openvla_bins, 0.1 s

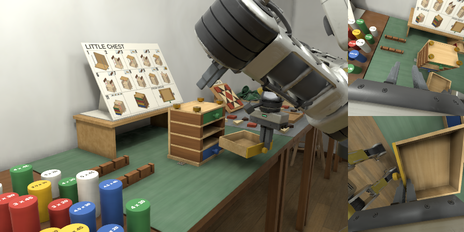R 296 98 942, -4 96 28, -61 -24 75, 5. L 83 -85 741, -54 63 56, 60 -18 78, 32. Base. Camera 383, 0 -97 -23

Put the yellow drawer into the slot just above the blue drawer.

118 127 128 129 114 126 1 128 128 128 128 128 128 75 128 128 128
